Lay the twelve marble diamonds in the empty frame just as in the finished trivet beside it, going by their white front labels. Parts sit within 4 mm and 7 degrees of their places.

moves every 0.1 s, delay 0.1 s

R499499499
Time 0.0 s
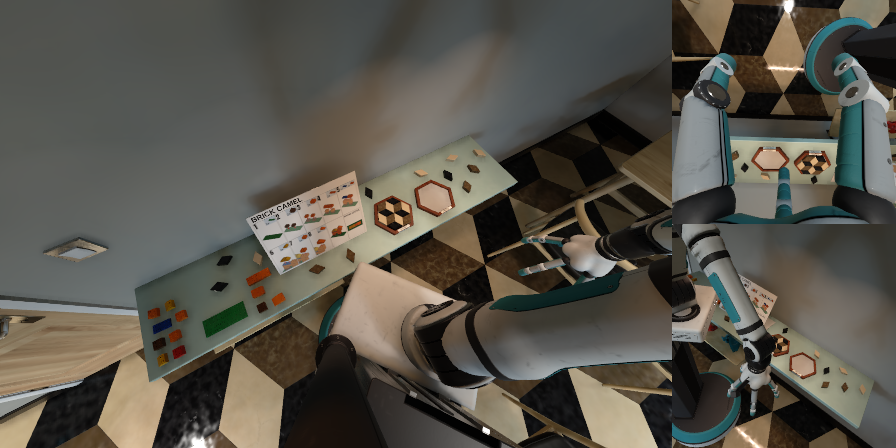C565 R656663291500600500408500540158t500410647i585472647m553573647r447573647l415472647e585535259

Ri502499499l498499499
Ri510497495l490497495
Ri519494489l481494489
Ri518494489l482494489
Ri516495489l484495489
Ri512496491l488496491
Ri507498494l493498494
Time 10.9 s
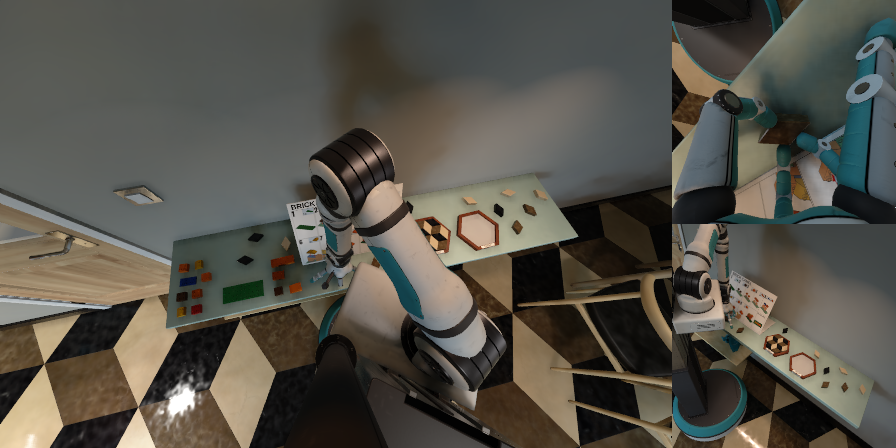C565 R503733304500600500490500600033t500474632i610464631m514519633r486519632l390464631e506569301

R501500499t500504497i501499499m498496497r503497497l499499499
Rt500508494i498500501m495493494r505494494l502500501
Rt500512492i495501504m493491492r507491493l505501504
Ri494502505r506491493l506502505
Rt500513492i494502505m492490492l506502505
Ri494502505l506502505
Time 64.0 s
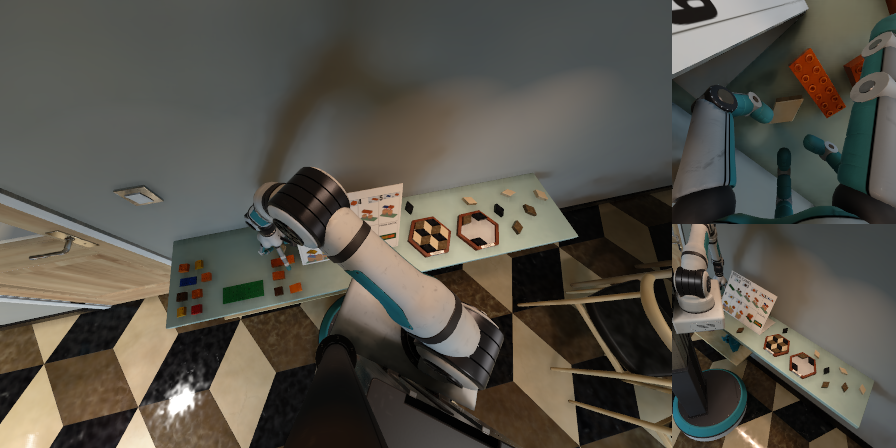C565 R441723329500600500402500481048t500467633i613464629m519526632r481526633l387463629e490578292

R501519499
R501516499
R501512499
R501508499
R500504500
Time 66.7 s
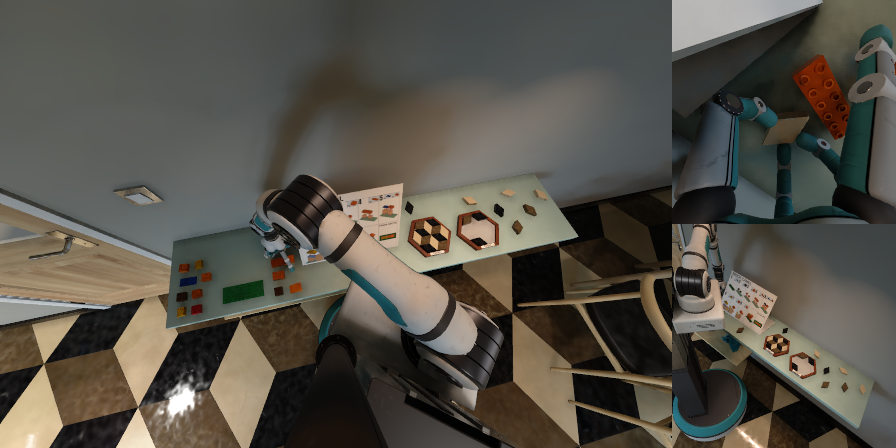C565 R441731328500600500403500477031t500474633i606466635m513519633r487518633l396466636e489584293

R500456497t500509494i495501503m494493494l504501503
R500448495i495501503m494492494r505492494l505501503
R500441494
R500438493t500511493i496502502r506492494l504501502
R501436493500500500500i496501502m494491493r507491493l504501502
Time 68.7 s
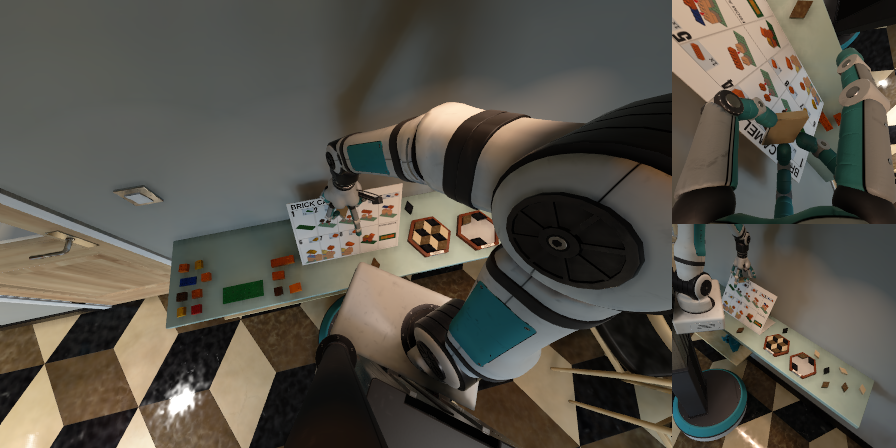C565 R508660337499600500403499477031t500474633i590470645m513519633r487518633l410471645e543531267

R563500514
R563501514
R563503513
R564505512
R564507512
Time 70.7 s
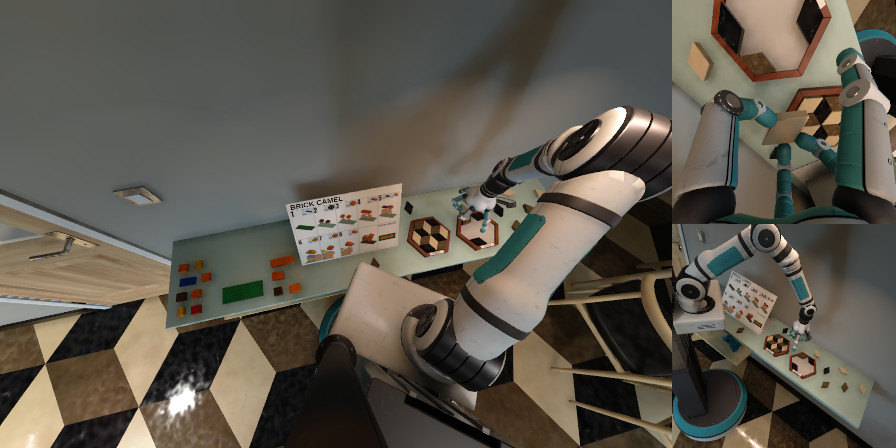C565 R631703355499600500403499477031t500474633i590470645m513519633r487518633l411471645e594562301

R546532503
R539527502
R529520501
R520514501
R510507500
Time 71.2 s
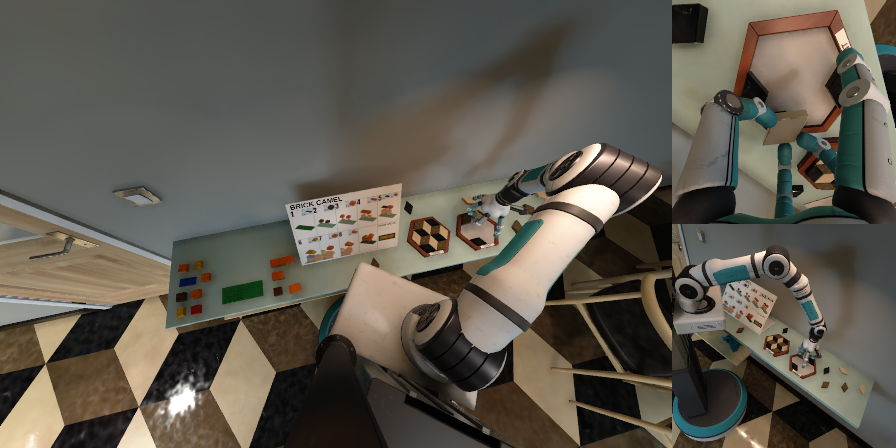C565 R654719356499600500403499477031t500474633i590470645m514519633r488519633l411471645e608581304

hold
hold
hold
hold
Rr506490493
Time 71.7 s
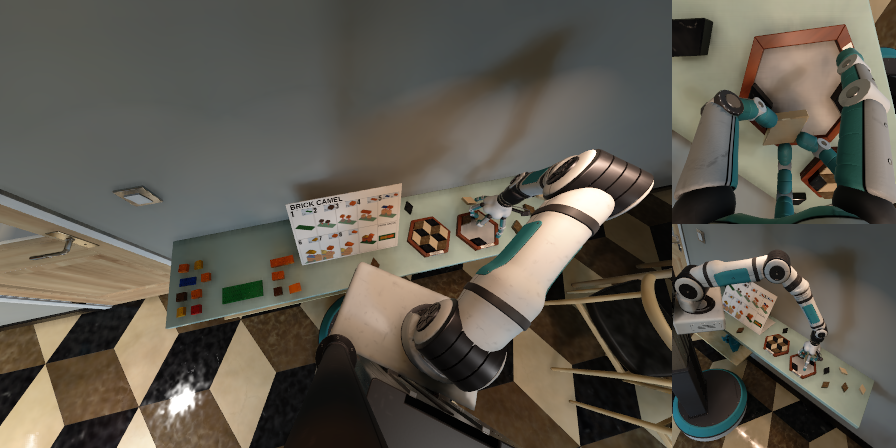C565 R657721357500600501403500477031t500474633i590470645m514519633r488519633l411471645e609583305

R499499500
R498499500
hold
hold
hold
R500503499499501500500
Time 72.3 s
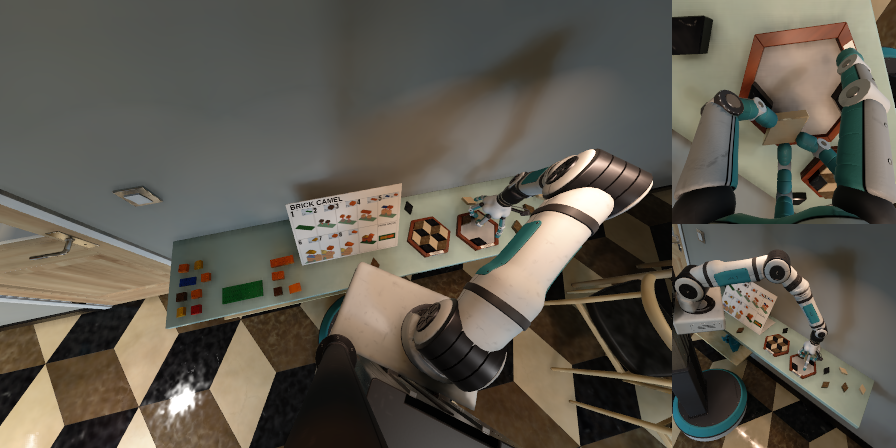C565 R656721357500600501403500477031t500474633i590470645m514519633r487519633l411471645e609583305

R499507499499502500500
R499511499
R499511499
R499511499
R499509499
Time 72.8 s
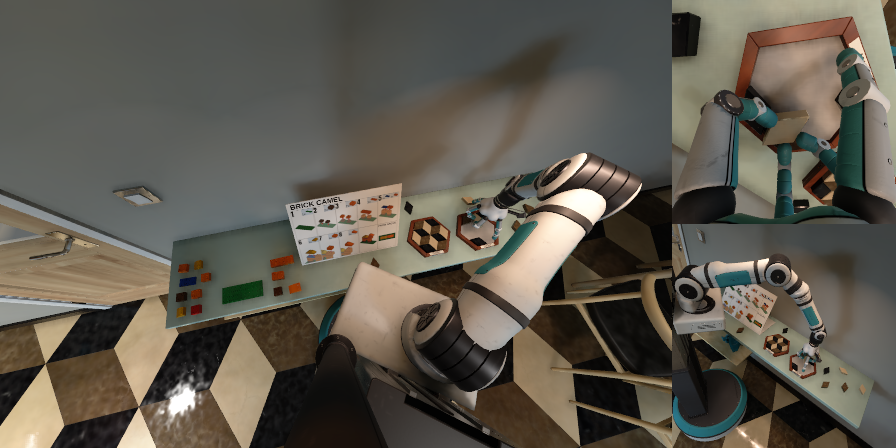C565 R656726357500600499402500478031t500474633i590470645m514519633r487519633l411471645e610587306

R500507500
R500505500
R499503501
R498501502t500510493m494492494r505492495
Rt500504498m498497498r502497498
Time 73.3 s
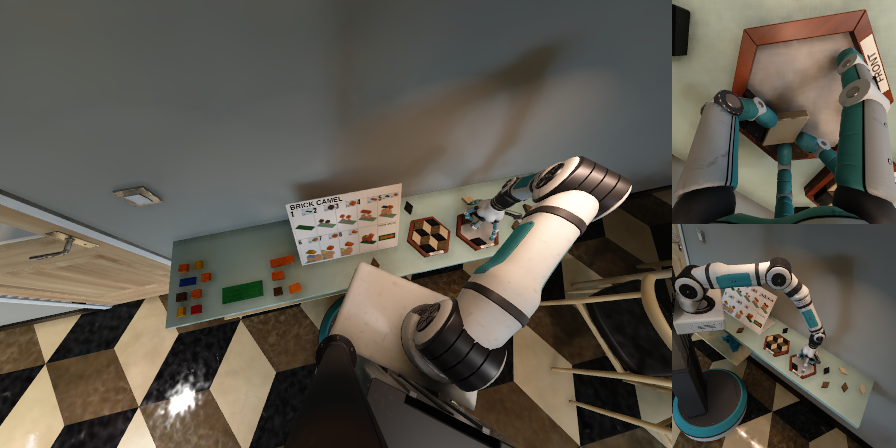C565 R656729358500600500402500478031t500474633i590470645m514519633r487519633l411471645e610590307

Rt500499500m501500500r500501500
Rm501501500
R499499499t500499500r499501500
Rt500497500i506498496m502503500r497503500l493498497
Rt500495499i513496492m504505499r495505499l487496492
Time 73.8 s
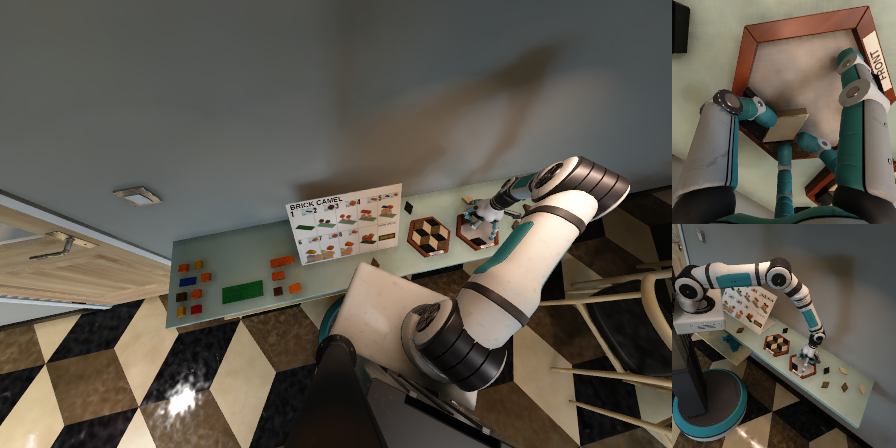C565 R655729358500600500402500478033t500473633i590470645m514519633r487519633l410471645e610590307

Rt500494501i515495491m504506500r495506500l488496493
Rt500496500i515495490m503505500r496505500l487496491
Rt500499500i511497491m502503500l488496491
Rl490497492
hold
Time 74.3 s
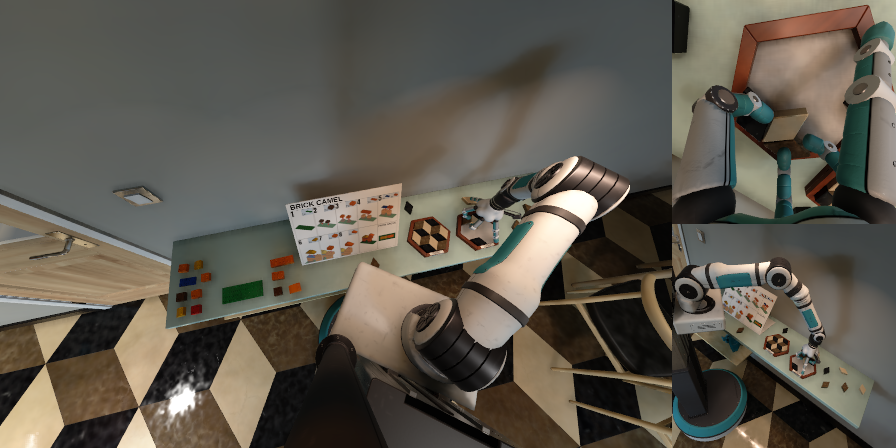C565 R655729358500600500402500478048t500468633i609465633m519526633r481526633l392465633e610590307

Ri502499498l497499497
Ri505498496
hold
R500498499i504499496l498499498
R500493499i502499498l497499497
R498486499
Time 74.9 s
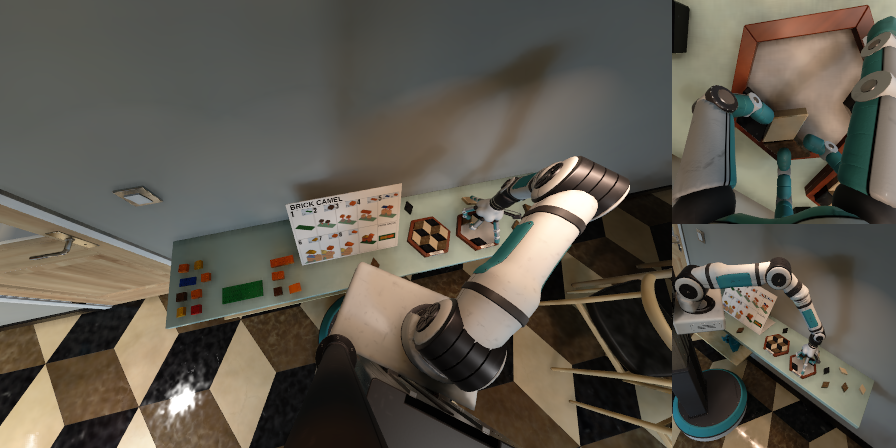C565 R655729358500600500402500478048t500468633i611464631m519526633r481526633l389464631e610590307

R492480499500499500500l499500499
R483478499500498500500l499500499
R469481498500496500500
R457486497500495501500l498499498
R450491497500495501500
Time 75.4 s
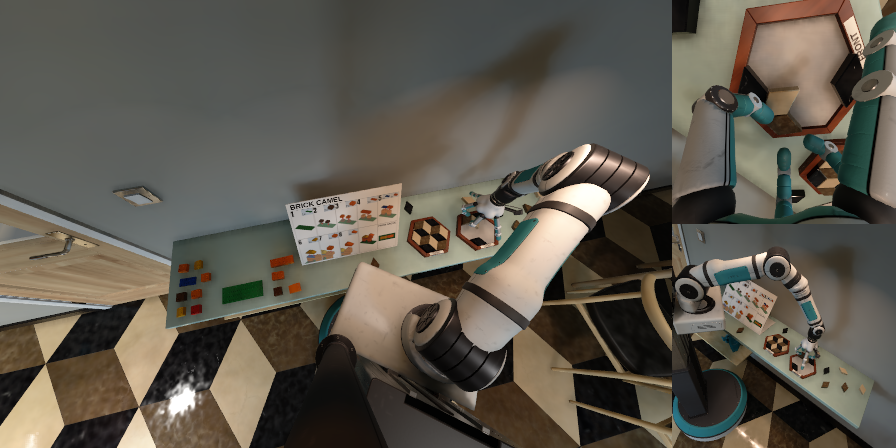C565 R650721358500600500403500476048t500468633i613463629m519526633r481526633l389464631e605580306

R449494498500495500500
R448497498497494500500
R448498498493494500500
R448500498492494500500
R448502498492494500500
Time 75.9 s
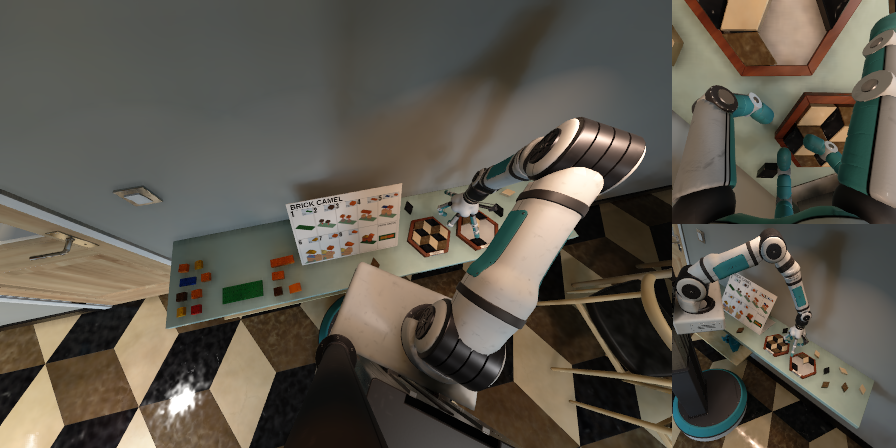C565 R624718357500600497406499466048t500468633i613463629m519526633r481526633l387463629e592571310

R452504497492495500500
R458504498492495500500
R468504498492496500500
R478503499492498499500
R489502499495499500500
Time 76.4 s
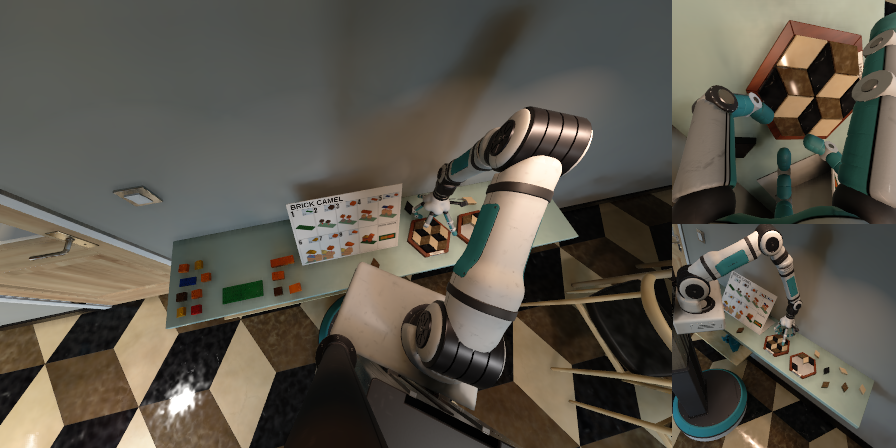C565 R599719356502598482410495458048t500468633i613463629m519526633r481526633l387463629e579572317

hold
hold
hold
hold
hold
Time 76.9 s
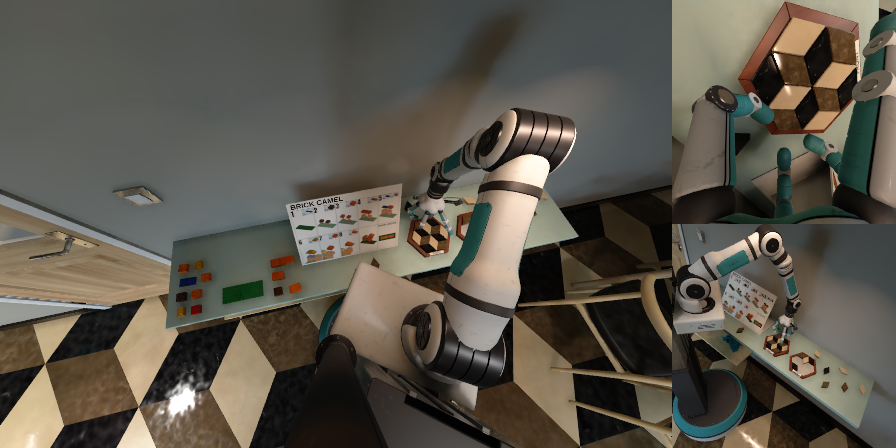C565 R595720356503597476410492457048t500468633i613463629m519526633r481526633l387463629e577573318

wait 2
R501499498
hold
R501499499
hold
R501502499
R501508498500500499500
R501512498
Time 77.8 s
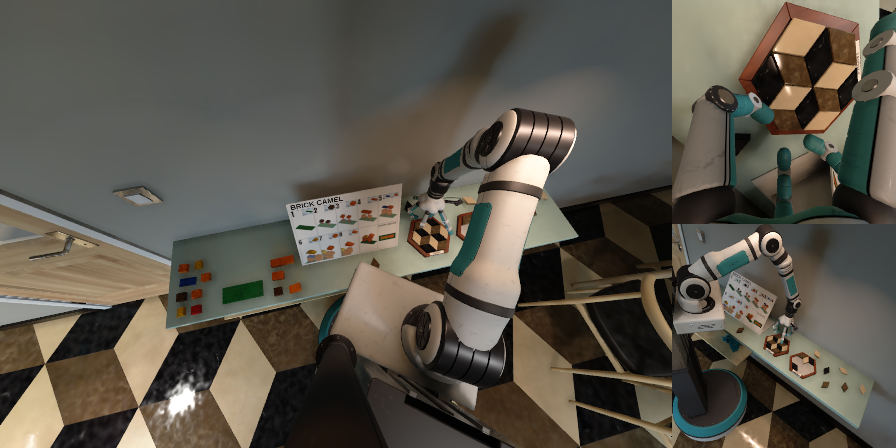C565 R595721356503597476410492457048t500468633i613463629m519526633r481526633l387463629e577574318

R500514499
R500512499
R500510498
R501506499
R501504499
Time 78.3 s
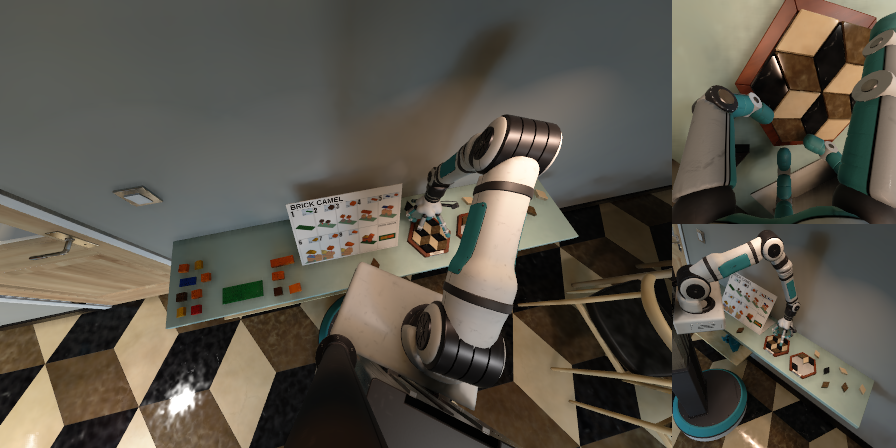C565 R595728355504597476410493457048t500468633i613463629m519526633r481526633l387463629e577579321

R499501497
R497499493
R494499488
R492499485
R491499483l501501501
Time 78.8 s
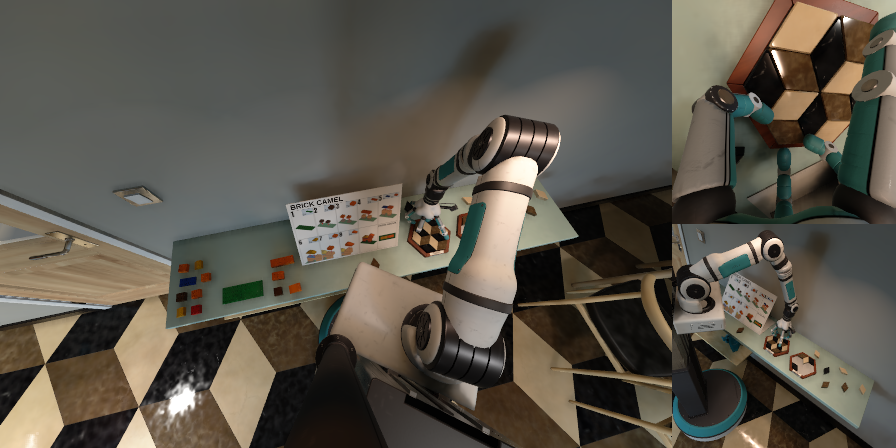C565 R594729353504597476410493457048t500468633i613463629m519526633r481526633l387463629e577578321

R491499483l500501500
R491499484l501501501
R493500486l502501502
R496499491l502501501
hold
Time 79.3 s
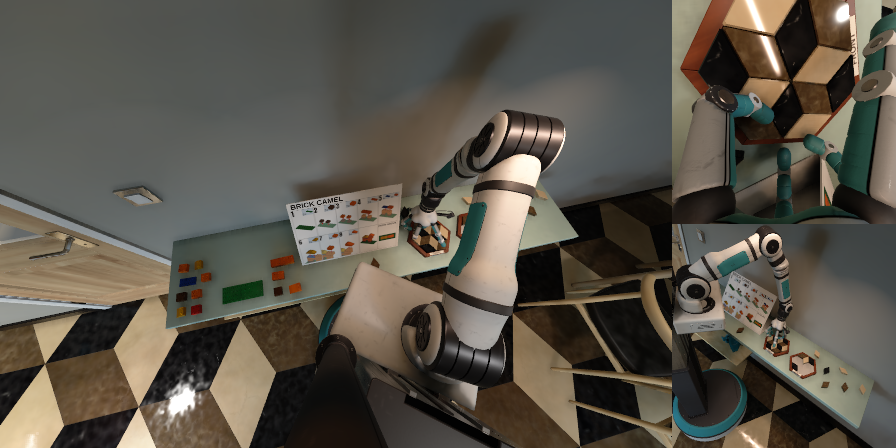C565 R589729345504597476410493457048t500468633i613463629m519526633r481526633l390464632e575575320

R500497499l496499496
R501494500l497499497
R502490501502500500500
R501487499505500501500l498499498
R502486501507503501500
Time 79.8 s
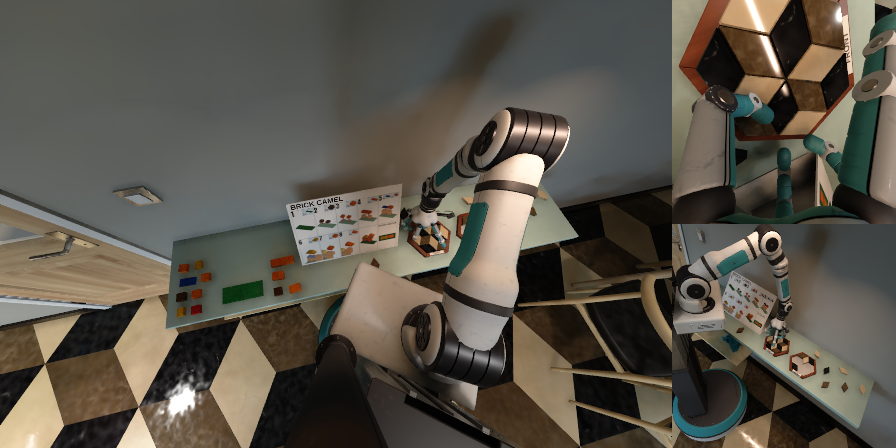C565 R588727345504597476410493457048t500468633i613463629m519526633r481526633l393465634e575573318

R504486507508509500500
R505489515509516499500
R503492521509523499500
R498495526508527499500
R492496527508529500500
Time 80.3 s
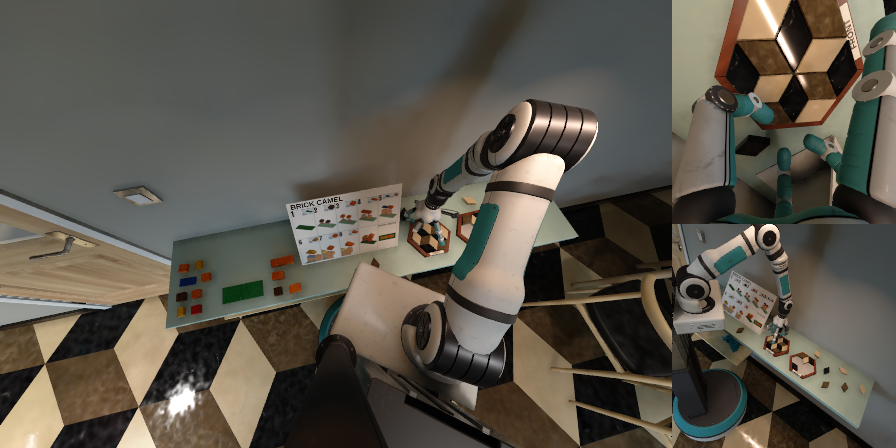C565 R590721350502599490404499472048t500468633i613463629m519526633r481526633l394465635e576567314

R487499526507529500500
R484501523504528500500
R483503518501524500500
R484504514500519500500
R489503509500512500500
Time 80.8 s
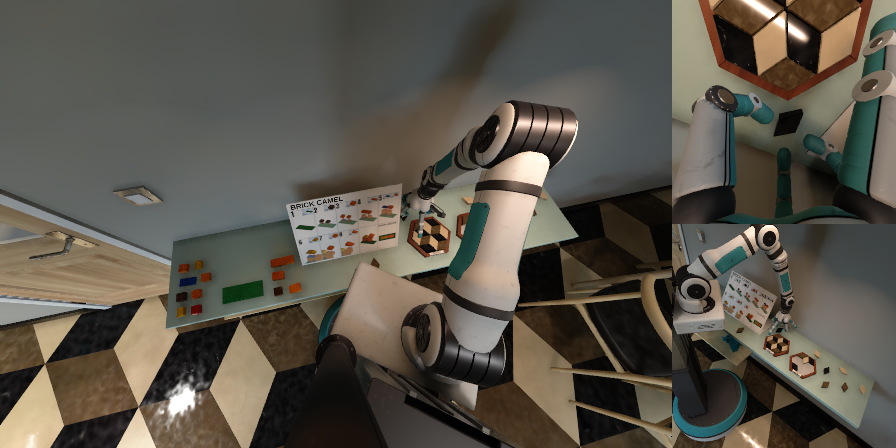C565 R583721365500600500404500528048t500468633i613463629m519526633r481526633l394465635e571569317

hold
hold
hold
hold
R498506501501494500500
